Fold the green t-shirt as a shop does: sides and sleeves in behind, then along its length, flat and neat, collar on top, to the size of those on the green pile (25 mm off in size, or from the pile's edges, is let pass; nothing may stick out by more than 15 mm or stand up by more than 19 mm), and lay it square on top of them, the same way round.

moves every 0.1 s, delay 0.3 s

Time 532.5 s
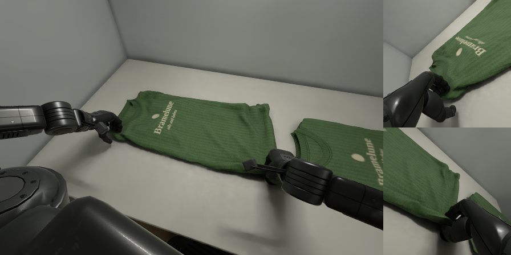C552 R557629308500600499529501596002t516542622i521559625m504558624r488555622l473556609e618575243 L425629347499600498471498404039t515480624i521426625m504426625r487425622l472423609e374537276 E529549

L501503500
L501503500
L501503500
L501503499
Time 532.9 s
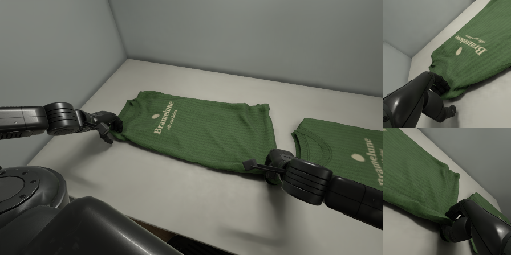C552 R557629308500600499529501596002t516542622i521559625m504558624r488555622l473556609e618575243 L425631347499600498471498404039t515480624i521426625m504426625r487425622l472423609e374538277 E529549

hold
L500503499
Lm500499501
hold
